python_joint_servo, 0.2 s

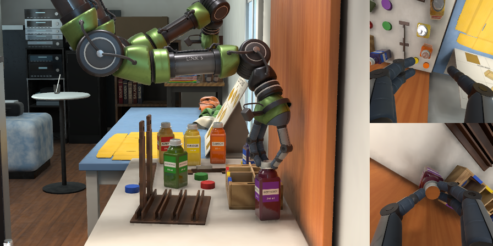R joints -10 23 71 -31 -75 -118, 635 -175 135, -4 5 -100, -66 75 7, 20, tips 0 -18 144, 12 19 147, -12 19 146. L joints 17 17 103 -43 -109 -115, 513 423 282, 0 0 -100, -17 98 0, 60, tips 0 39 146, 12 -38 147, -12 -38 147. Torso joints 771. Base. Camera 475 -1487 425, -2 99 -15, 100 2 0
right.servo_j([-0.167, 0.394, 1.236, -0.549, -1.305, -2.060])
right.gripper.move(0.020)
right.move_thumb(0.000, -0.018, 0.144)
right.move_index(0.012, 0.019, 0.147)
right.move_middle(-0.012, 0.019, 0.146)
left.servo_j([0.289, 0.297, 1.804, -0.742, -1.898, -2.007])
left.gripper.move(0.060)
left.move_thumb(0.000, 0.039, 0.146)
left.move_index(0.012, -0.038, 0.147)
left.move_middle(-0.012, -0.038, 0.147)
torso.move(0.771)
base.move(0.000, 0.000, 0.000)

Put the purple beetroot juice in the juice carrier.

right.servo_j([-0.168, 0.392, 1.270, -0.545, -1.332, -2.077])
right.gripper.move(0.005)
right.move_thumb(0.000, 0.002, 0.135)
right.move_index(0.012, 0.000, 0.139)
right.move_middle(-0.012, 0.001, 0.139)
left.servo_j([0.290, 0.296, 1.805, -0.742, -1.898, -2.007])
left.move_thumb(0.000, 0.039, 0.145)
left.move_index(0.012, -0.038, 0.146)
left.move_middle(-0.012, -0.038, 0.146)
